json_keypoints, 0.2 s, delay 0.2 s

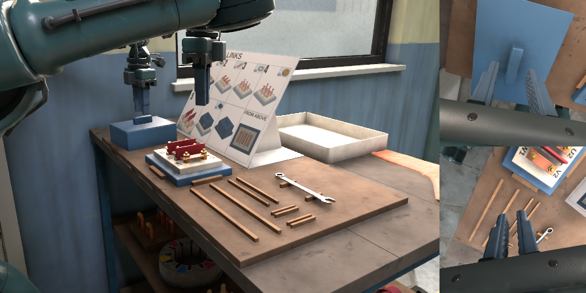R 448 -55 214, -1 0 -100, 72 69 0, 13. L 463 344 117, 0 0 -100, 13 -99 0, 36. Base. Camera 79 -711 355, 50 81 -31, 85 -53 0
{"right": {"points": [448.4, -54.9, 333.9, 436.0, -65.8, 214.0, 459.4, -43.2, 213.9]}, "left": {"points": [463.2, 344.1, 236.7, 466.6, 315.9, 116.8, 459.4, 371.7, 116.7]}, "base": [0.0, 0.0, 0.000]}

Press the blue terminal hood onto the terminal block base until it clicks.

{"right": {"points": [444.9, -72.8, 344.9, 436.2, -87.6, 225.0, 451.7, -59.0, 224.7]}, "left": {"points": [463.3, 344.0, 236.8, 466.7, 315.8, 116.9, 459.5, 371.6, 116.7]}, "base": [-0.1, -0.2, 0.000]}
